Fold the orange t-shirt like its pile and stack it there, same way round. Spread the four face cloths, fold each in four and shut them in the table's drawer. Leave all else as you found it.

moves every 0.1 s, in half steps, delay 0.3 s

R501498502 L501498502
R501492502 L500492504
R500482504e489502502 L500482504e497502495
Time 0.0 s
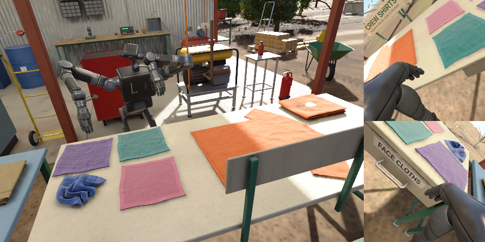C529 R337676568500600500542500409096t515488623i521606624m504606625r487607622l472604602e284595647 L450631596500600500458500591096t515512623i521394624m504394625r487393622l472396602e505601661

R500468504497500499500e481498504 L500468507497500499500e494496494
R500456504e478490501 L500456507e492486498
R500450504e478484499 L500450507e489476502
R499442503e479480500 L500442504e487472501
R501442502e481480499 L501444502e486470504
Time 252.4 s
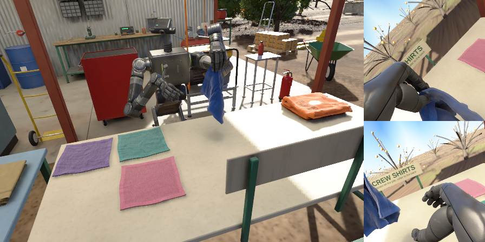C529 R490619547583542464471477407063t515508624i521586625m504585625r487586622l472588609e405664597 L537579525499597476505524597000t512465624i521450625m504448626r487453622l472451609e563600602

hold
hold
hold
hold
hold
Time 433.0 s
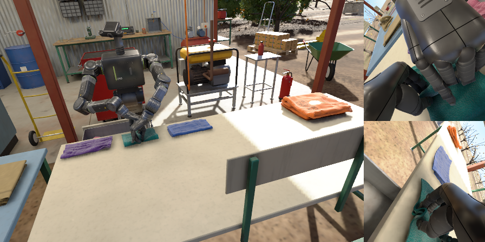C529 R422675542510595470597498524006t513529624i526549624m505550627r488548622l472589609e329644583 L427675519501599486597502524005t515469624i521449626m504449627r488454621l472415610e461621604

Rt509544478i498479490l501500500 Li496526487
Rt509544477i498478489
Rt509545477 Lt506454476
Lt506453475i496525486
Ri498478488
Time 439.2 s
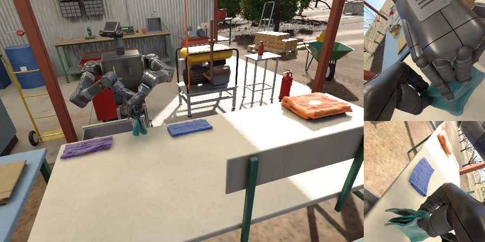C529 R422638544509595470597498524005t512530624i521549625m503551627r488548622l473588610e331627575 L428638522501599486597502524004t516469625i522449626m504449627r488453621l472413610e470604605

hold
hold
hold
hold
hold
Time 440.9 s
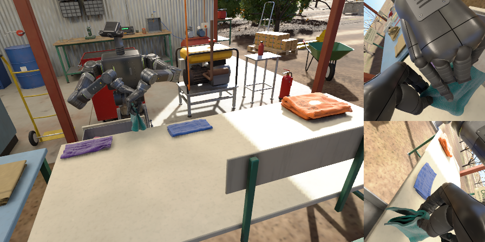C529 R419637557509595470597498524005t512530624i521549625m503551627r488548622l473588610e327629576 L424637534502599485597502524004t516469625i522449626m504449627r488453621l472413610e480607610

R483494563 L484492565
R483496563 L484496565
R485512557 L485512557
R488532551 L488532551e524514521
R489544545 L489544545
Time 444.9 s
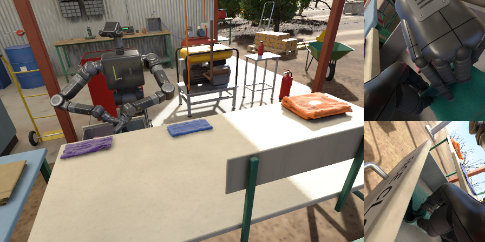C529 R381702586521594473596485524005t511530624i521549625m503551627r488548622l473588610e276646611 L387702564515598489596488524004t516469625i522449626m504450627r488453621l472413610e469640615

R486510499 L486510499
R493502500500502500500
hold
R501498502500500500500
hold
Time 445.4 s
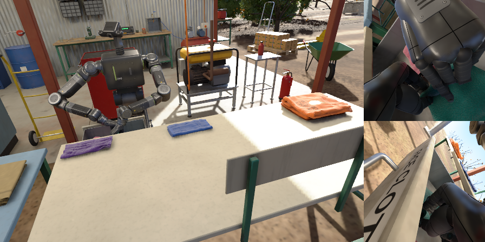C529 R376706585523594474596483524005t511530624i521549625m503551627r488548622l473588610e272643613 L382706563517598490596486524004t516469625i522449626m504450627r488453621l472413610e461641613

hold
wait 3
L502500499
hold
hold
hold
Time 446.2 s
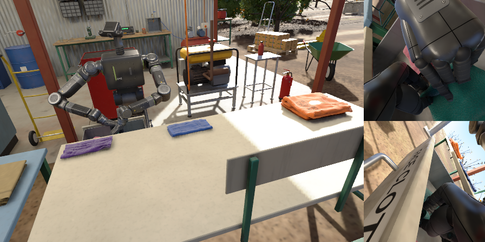C529 R376706585523594474596483524005t511530624i521549625m503551627r488548622l473588610e272642613 L382706563517598489596486524004t516469625i522449626m504450627r488453621l472413610e462642613

hold
R500498500499500503500t509544478i498478488m502484491r500499499 L500498500499500503500t505456477i496525487m501515491r500499500
R498498501t506529489i499491495m501496495r499507500l500498500 L500498500500500504500t503470488i498511494m500504495r500495500
R498496501499500505500t504504498i500512500m500513498r499515500l500492501 L500496500499500505500t500496498i499490500m500487499r498482501l500506500
R498496501499500505500t503490500i500525501m500518499r498523500l500492500 L498496501499500505500t499511500i499480501m500482499r499475501l502514500
R498494501499500505500t504486501i500521500m501520499r500516500l500495500 L498496501499500505500t500515500i500478499m501479499r500478500l501509499
R497496499499500505500t503484501i500519499m501514499r500507499l499499499 L498496501499500505500t500517500i500481498m500484498r500489500
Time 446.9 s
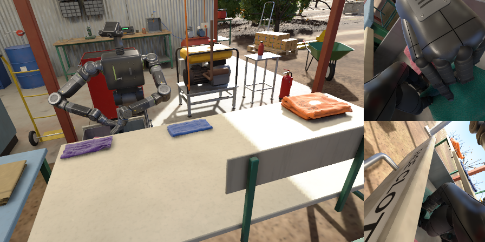C529 R376706585522594474596485524008t512532624i521553626m503556626r487554622l472585610e272642613 L382706563515598489596488524007t515467624i521446626m503445627r487448621l471414610e462642614

R497494499499500505500t501493500i500507498m500506499r501506499 L497494499499500505500t500508500i500493499m500493499r501495499l499497499
R498494501499500505500t500499500i500501500l500497499 L497494499499500505500t500501500i500499500m500499500l500499500
R498494501t499502500i500497500m500499500 L498494501499500505500i500503501m500502501
R498496501499500505500i500497501 L498496501i500502500
R498496501499500505500t500508499m500499500r500497500l501496500 L497496502499500505500t500499500m500501500
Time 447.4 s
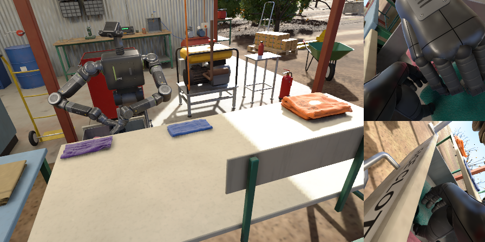C529 R375706585518595473596489524044t516518624i521577625m504575625r487572621l472580609e272642612 L381705562511599488597492524044t515483624i521423625m504424625r487426622l472423610e463643614

R498496501499500505500t501515497i500496499m500497499 L497496502t500499500
Rt500499500i500499500m500500501r500501500l500501500
Ri500501500l500502500
Rm500501501
Ri500501500
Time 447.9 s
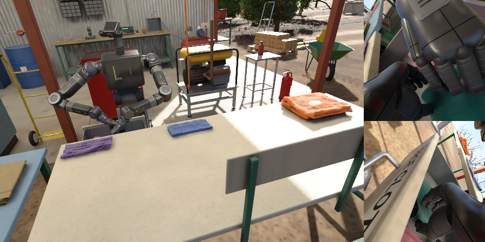C529 R374705585514595472597493524030t516528623i521572625m504573624r487572621l473574609e273642612 L380705562507599487597496525040t515481624i521426625m504426625r488425621l473423610e464643615

hold
hold
hold
R504496502
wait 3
R498486501499500503500 L498484501498500504500
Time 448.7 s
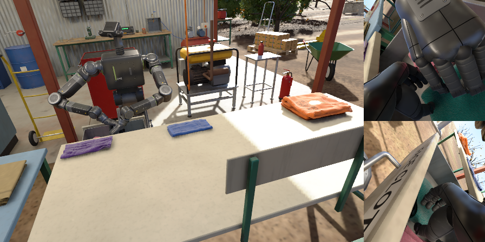C529 R374705585514595472597493524039t515520624i521574625m504574626r487575621l472576609e273642612 L380705562507599487597496525040t515481624i521426625m504426625r488425621l473423610e463643615

R496472500499500505500 L496472500498500508500
R495462499498500508500 L495462499498500508500
R496462500498500508500 L496462500500500507500
R498456501 L499454498
R501450502 L503450498
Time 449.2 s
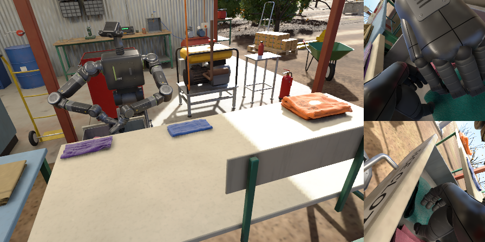C529 R373701584511595471597496524039t515520624i521574625m504574626r487575621l473576609e272641611 L379701562504599486597500525040t515481624i521426625m504426625r488425621l473423610e465643615

R503444501 L503442498
R503444501 L504444500e511470487
R503442501 L503442498e511468487
R505444501 L506444499e510470490
R509446499 L518446499
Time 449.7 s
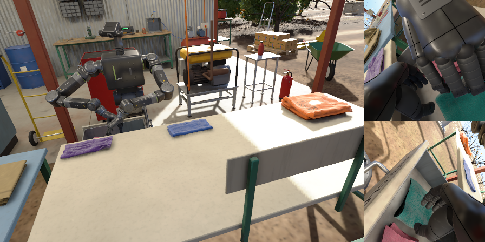C529 R373690584509595471597498524039t515520624i521574625m504574626r487575621l473576609e272638609 L379690561502599486597502525040t515481624i521426625m504426625r488425621l473423610e467639614

R512450500 L533448497
R515452498 L542452497
R518454499 L542454497
R516454500 L540454498
R514452501 L542452497
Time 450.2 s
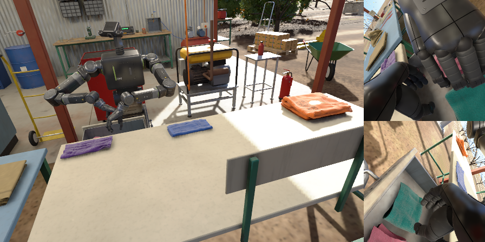C529 R375676584509595471597498524039t515520624i521574625m504574626r487575621l473576609e272634605 L384676560502599486597501525040t515481624i521426625m504426625r488425621l473423610e472631612

R515452498 L540452498
R515452498 L542452497
R515452498 L542454497
R513456499 L539456496
R510470501 L527470498
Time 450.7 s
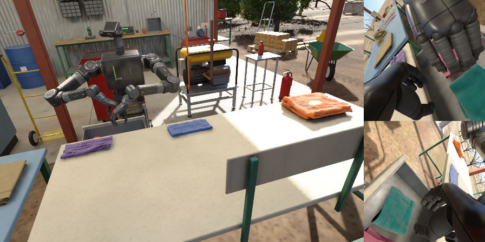C529 R378666583509595471597498524039t515520624i521574625m504574626r487575621l473576609e275633601 L393666559502599486597502525040t515481624i521426625m504426625r488425621l473423610e478627614

hold
L502496503
R501498502
hold
R517494497t500494500i500505500m500506500r500505500l500506500 L514496496t500506500i500494500m500494500r500494500l500494500
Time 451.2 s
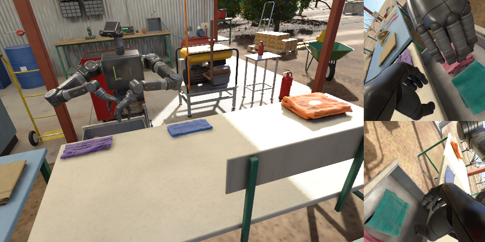C529 R380659583509595471597498524039t515520624i521574625m504574626r487575621l473576609e279631597 L399659559502599486597502525040t515481624i521426625m504426625r488425621l473423610e483623615

R541488488t500489500i500511500m500511500r500511500l500512500 L534490487t500512500i500489500m500488500r500488500l500489500
R562482480t500486500i500514500m500514500r500513500l501511500 L553482479498500501500t500514500i500487500m500486500r500486500l500488499
R571480475i500510500 L560480477m500491500r500491500e526484513
R569480476 L560480477l500497499
R568480477l500501500 L559480478
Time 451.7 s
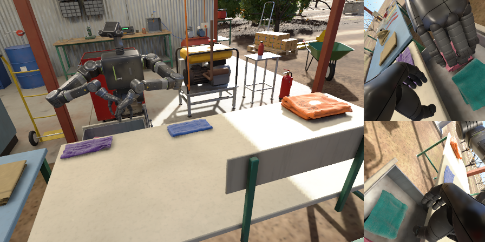C529 R387658580509595471597498524059t515510624i521584625m504584626r487585621l472587609e286633592 L405658556502599486597502525060t515490624i521416625m504416625r488415621l472412610e485622617

R568480477 L559478478l500499500
R568480477l499502500 L559480478
R570480478 L558480476
R568480477 L558482476
R571484475 L559484475
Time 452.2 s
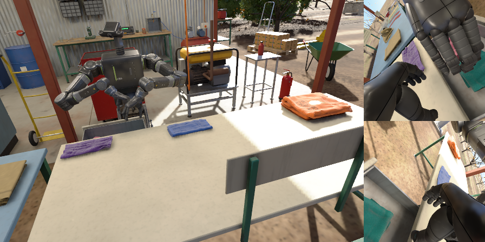C529 R404653574509595471597498524069t515505624i521589625m504589626r487589621l473590609e305634582 L419653550501599486597502524068t515495624i521412625m504412625r487411621l472409609e490619619

R569494472 L563494473
R572500468 L565500469
R572504468 L566502466
R572502468 L566502466
R570502469 L566502466
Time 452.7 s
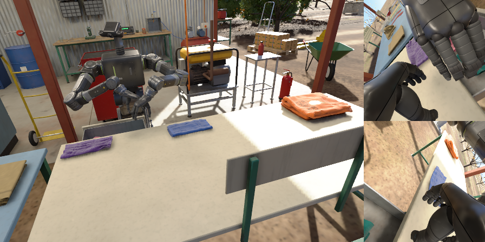C529 R422651567509595471597499524069t515505624i521589625m504589626r487589621l473589609e322632577 L435651543501599486597502524069t515495624i521412625m504412625r487411621l472409609e492618621

R570502469 L566502466
R572502468 L565502465e484482484
R571502466 L565502465
R571502466 L568504465
R555502475 L552504474
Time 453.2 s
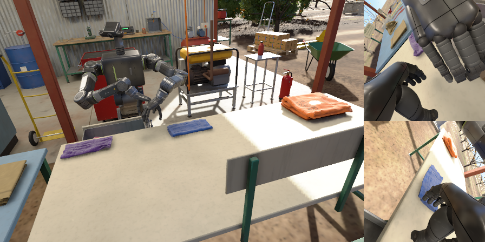C529 R438652560509595471597499524069t515505624i521589625m504589626r487589621l473589609e337630576 L450652535501599486597503524069t515495624i521412625m504412625r487411621l472409609e491617619

R528500488 L525500488
hold
L497494502
hold
R498498501
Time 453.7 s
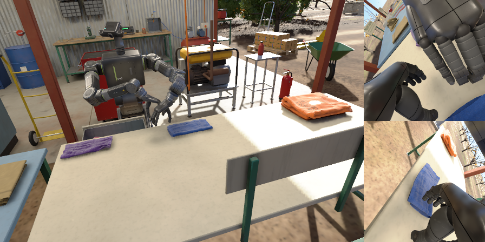C529 R451653554509595471597499524069t515505624i521589625m504589626r487589621l473589609e351626578 L462653529501599486597503524069t515495624i521412625m504412625r487411621l472409609e486613615

hold
hold
R496496500 L495496503
L493496504
hold
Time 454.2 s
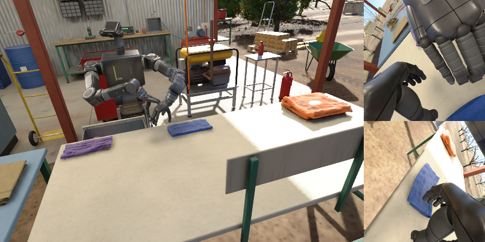C529 R451653554509595471597498524069t515505624i521589625m504589626r487589621l473589609e351626578 L462653529501599486597502524069t515495624i521412625m504412625r487411621l472409609e486613615

hold
hold
B500503500
B500513500
B500526500
B501539500
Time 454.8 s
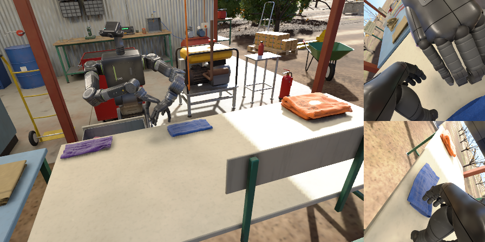C529 R451653554509595471597498524069t515505624i521589625m504589626r487589621l473589609e351626578 L462653529501599486597502524069t515495624i521412625m504412625r487411621l472409609e486613615

B501549501
B501554501
B500555501
B500553500
B500547500
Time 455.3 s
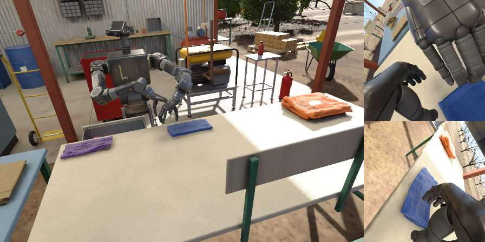C529 R465653557509595471597498524069t515505624i521589625m504589626r487589621l473589609e366626581 L476653533502599486597502525069t515495624i521412625m504412625r487411621l472409609e501613619

B501537500
B501525501
B500511500
hold
hold
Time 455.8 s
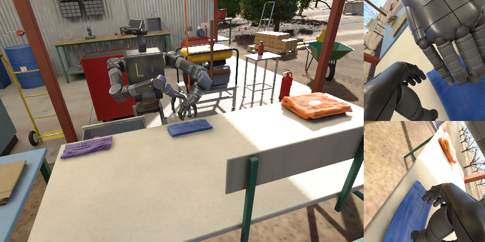C529 R493653564509595471597499525069t515505624i521589625m504589626r487589621l473589609e393626588 L504653540501599486597503525069t515495624i521412625m504412625r487411621l472409609e528613625

hold
L506500503500500500500
L506500503
hold
hold
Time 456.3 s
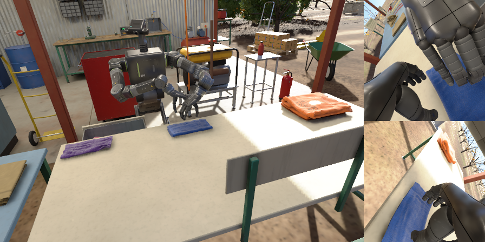C529 R493653564509595471597498524069t515505624i521589625m504589626r487589621l473589609e394626588 L504653540502599486597502524069t515495624i521412625m504412625r487411621l472409609e528613626

hold
hold
hold
R502512499 L498510501
R503524498 L497524502
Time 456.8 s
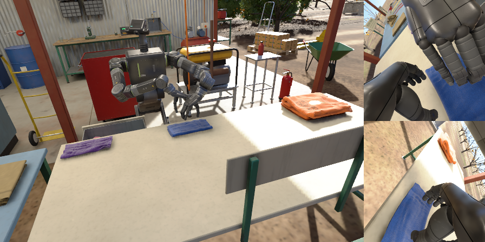C529 R493653564509595471597498525069t515505624i521589625m504589626r487589621l473589609e394626588 L505653540502599486597502524069t515495624i521412625m504412625r487411621l472409609e529613626

R505534497 L494534501
R507532496 L496534500
R507534496 L497534502
R505532497 L497532502
R505532497 L495532503
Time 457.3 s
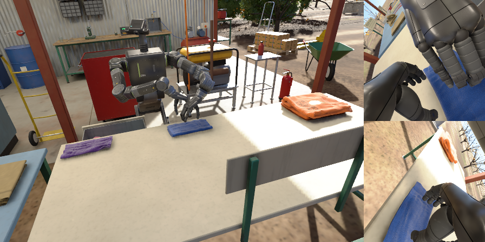C529 R494657564509595471597498524069t515505624i521589625m504589626r487589621l473589609e394628589 L504657540501599486597502524069t515495624i521412625m504412625r487411621l472409609e528615626

R505532497 L494532501
R505534497 L496532500
R505532497 L496532500
R503526498 L498526501
R500518500 L497518502
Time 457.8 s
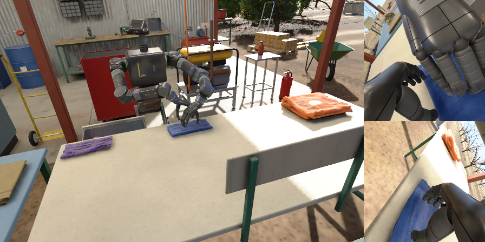C529 R496666562509595471597498524069t515505624i521589625m504589626r487589621l473589609e396632591 L504666540501599486597502524069t515495624i521412625m504412625r487411621l472409609e527619626

R498514501 L498514504
R497514502 L498514504
R497514502 L498514501
R497512502 L498512501
R498508501 L497508502
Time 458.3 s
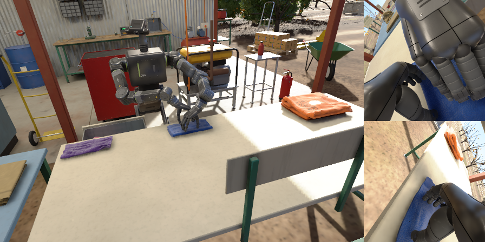C529 R498673562509595471597498525069t515505624i521589625m504589626r487589621l473589609e398635593 L504673540501599486597502524069t515495624i521412625m504412625r487411621l472409609e525622625

hold
Lt500499500i500499500
hold
Lm500499500
Rt501506500i500495500m500495500r500495500l500497500 Lt500493500i500505500m500505500r500505500l500505501
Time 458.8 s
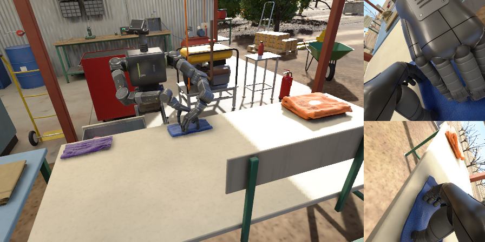C529 R498675562509595471597498524069t515505624i521589625m504589626r487589621l473589609e398636593 L504675539501599486597502525069t515496624i521412625m504412625r487411621l472409609e524623625

hold
Ri500494500m500495500r500495500l500498500 Li500506500m500505500r500505500l500504500
Rt500505500i500495500m500495499r500495500l499501499 Lt501494500i500506500m500505500r500505500l500503499
Rt500505500i500495500m500495499r500495500l499503498 Lt501494500m500505500r500505500l500503500
Rt500505500i500495500m500495500r500495500 Li500505500m500505500r500505500l500505500
Rt501505500i500495500m500496500r500495500l499508498 Lt501495500i500505500m500505500r500505500l500505500
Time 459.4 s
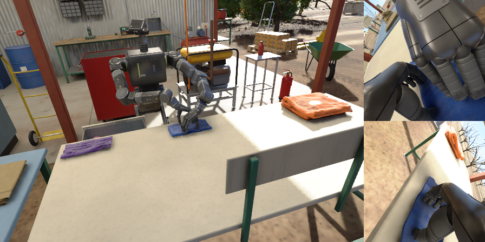C529 R498675562509595471597498525060t515509624i521584625m504584626r487584621l473583611e398636593 L503675539501599486597502524060t514491624i521416625m504416625r488416621l472415609e524623625

Rt501504500i501495500m500496500r500495500 Lt501495500i500505500m500505500r500505500
Rt501504500i501495500m500495500r500495500 Li500505500m500505500r500505500l500504500
Rt500504500i500495500r500495500 Lt500496500i500505500m500505500r500505500l500505500
Rt500504500i500495500m500495500r500495500 Lt500496500i500505500m500505500r500505500l500505500
Rt500504500i500495500m500495500r500495500 Lt500495500i500505500m500505500r500505500l500505500
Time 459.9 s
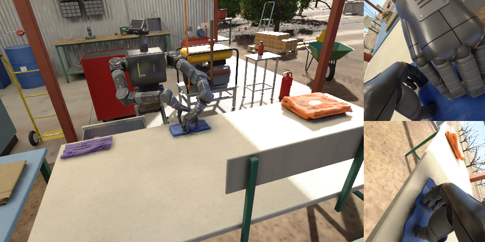C529 R498675562509595471597498524047t515516624i521578625m504576625r487575621l472590609e398636593 L503675539501599486597502524047t515485624i521423625m504424625r488425621l472422609e524623625

Rt501504500i500496500m500495500r500495500 Li500504500m500505500r500504500l500505500
Ri500496500m500495500r500495500 Lt501496500i500504500m500505500r500504500l500505500
Rt501504500i500496500m500495500r500495500 Lt501496500i501505500m500505500r500504500l500505500
Ri500496500m500495500r500495500 Lt501496500m500506499r500504500l500505500
Rt500504500i500496500m500495500r500495500 Lt501495500i500505500m500506499r500504500l500505500
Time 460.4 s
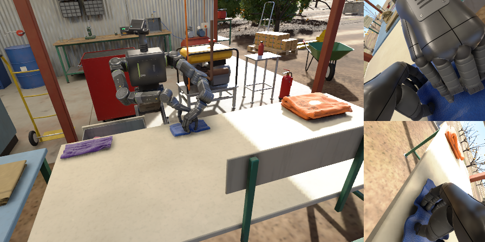C529 R498675562509595471597498525036t514520624i521573625m504570625r487568621l472590609e398636593 L503675539501599486597502524037t514481624i520428625m504431626r488431621l472429609e524623625

Rt500504500i501496500m500495500r500495500 Li500505500m500505500r500504500l500505500
Ri501496500m500495500r500495500 Lt500495500i500505500m500504500r500504500l500505500
Rt501504500i500496500m500495500r500495500 Lt500495500i500505500m500504500r500504500l500505500
Rt501504500i500496500m500495500r500495500 Lt500495500i500505500m500505500r500504500l500505500
Rt501504500i500496500m500494500r500495500 Lt501495500i500505500m500505500r500505500l501505500
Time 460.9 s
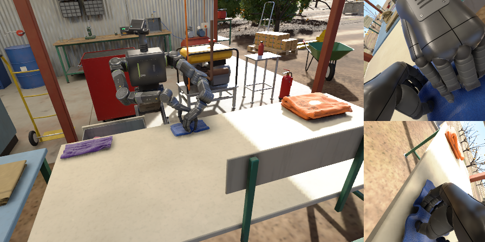C529 R498675562509595471597498524024t514525624i521567625m504562625r487560622l472590609e398636593 L503675539501599486597502524025t515477624i521435625m504439625r488438621l472438609e524623625

Rt500504500i500496500m500494500r500495500 Lt501494500i500506500m500505500r500505500l501505500
Rt500504500i500496500m500494499r500495500 Lt501494500i500506500m500505500r500505500l500505500
Rt500505500i500496500m500494499r500495500 Lt500493500i500506500m500506500r500505500l500505500
Rt501505500i500496500m500494499r500494500 Lt500493499i500507499m500506499r500505500l500505500
Rt501506499i500495500m500494499 Lt500494499i500508499m500507499r500505500l500504500
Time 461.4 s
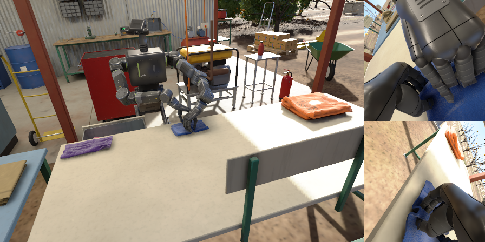C529 R498675562509595471597498525014t514529625i521561625m504555626r487552622l472590609e398636593 L503675539501599486597502524014t515472625i521441626m504444626r488445621l472446609e524623625

Rt501507499i500495500m500493499 Lt501496499i500508499m500507499r500505500
Rt501503499i500494500 Lt501488497i499506498m500504498
R497502502500502500500i500494500m500497499 Lt503469490i499515494m501509495
Ri500493499 Lt506455479i498522488m501513492
Ri500493498 Lt507452474i498523487m502515491
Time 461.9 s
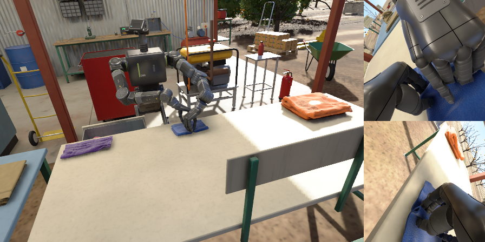C529 R498675562510595470597498525008t514530625i521555626m503551627r487548623l472590609e398635593 L503674539501599486597502524009t515472625i521447626m504449627r487453622l472451609e524623625

Rt503519494i499490496m501492496 Lt506453474i497524487m500516491
Rt505535486i498483492m502488494l501499500 Li497525487
Rt507546476i498478488m502484491l501498501
Lt507455475
Rt506542477i497480489l500498501
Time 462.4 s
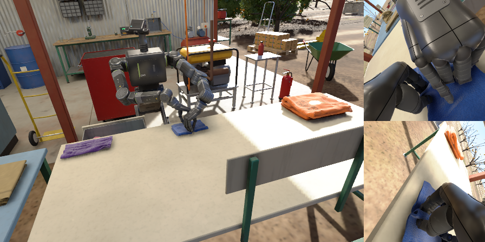C529 R498675562510595470597498524003t514532624i521549625m504551627r487548623l472590609e398636593 L503675540501599486597502524003t514466624i521447626m503448626r488453622l472451609e524623625

Rt507542477i497479488m501483491 Li497527487
Ri498478488l500499500 Li497527486m502517491
hold
Rt507542477i497477488l501501500 Lt507454474
hold
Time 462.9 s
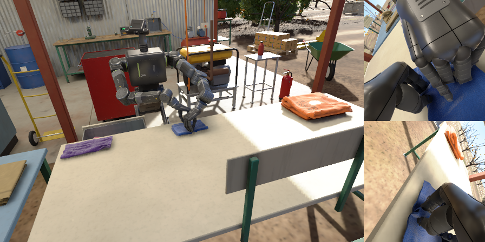C529 R498675562510595470597498524001t514534624i521549625m504551627r487549623l472587610e398636593 L503675539501599486597502524003t515466624i521448626m503448626r488453622l472451609e524623625

hold
Rt507543476
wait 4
Rl500499500
hold
hold
Rl500499500
hold
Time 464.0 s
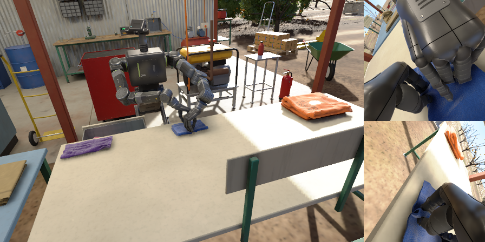C529 R498675562510595470597498524001t514534624i521548625m503551627r487549623l472587610e398636593 L503675539501599486597502524003t515466625i521448626m504448627r488453622l472451609e524623625

hold
Rl500499500
hold
hold
hold
Rl500499500
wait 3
R497490502 L501492502
R497478502 L501482502
R497470502 L501472502
R498466504 L499466503
R498466504 L499464503
R495464503 L499464503
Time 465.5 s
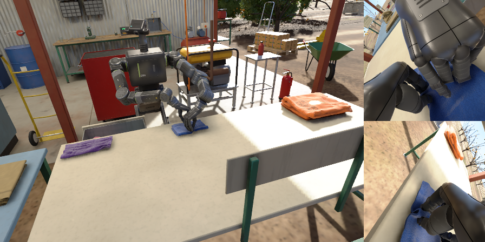C529 R498672562509595470597498524001t514534624i521548625m503551627r487549623l472584610e398634592 L503672539501599486597502524003t515466625i522448626m504448627r488453622l472451609e525622625

R490456503 L495454503e507476496
R486446504 L489444504e510472497
R482438506 L482436506e510470497
R483436507 L481436507
R482438506 L482434506
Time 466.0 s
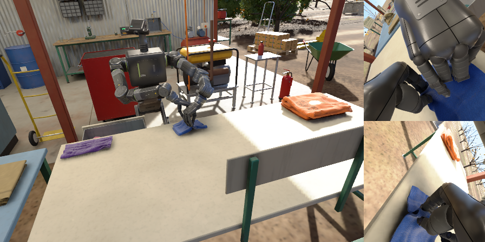C529 R496663562509595470597498524001t514534624i521548625m503551627r487549623l472584610e396631590 L503663540501599486597502524003t515466624i522448626m504448627r488453622l472451609e527618626

R482440506 L484436505
R482438506e490466487 L481436504
R482436506 L482436506
R482438506 L482436506500502500500
R482442506 L482440506
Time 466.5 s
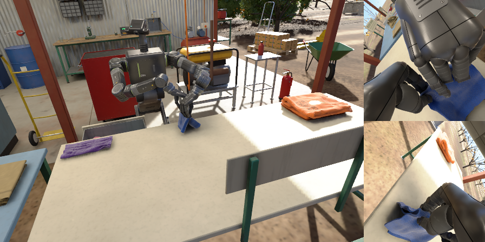C529 R493648563509595470597498524000t514534624i521548625m503551627r487549623l472584610e394624587 L498648541502599486597502524003t515466624i522448626m504448627r488453622l472451609e529612626

R489462504 L486460504
hold
hold
hold
hold
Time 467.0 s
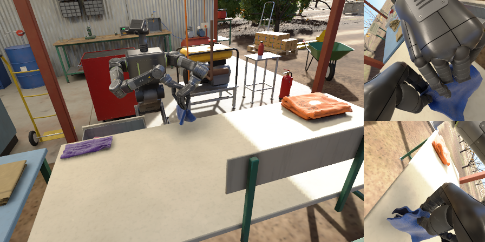C529 R490637563509595471597498524000t514534624i521548625m503551627r487549623l472584610e392619585 L495637541501599486597502524003t515466625i522448626m504448627r488453622l472451609e528607625

R498496504
hold
hold
hold
hold
